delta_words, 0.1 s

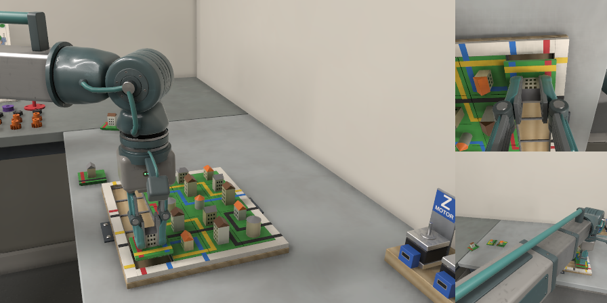R -105 353 536, 0 100 0, -93 0 -36, 16. Base. Camera 404, 1 38 93, 100 -2 0

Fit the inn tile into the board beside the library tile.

R down 5 close 16 B500500500
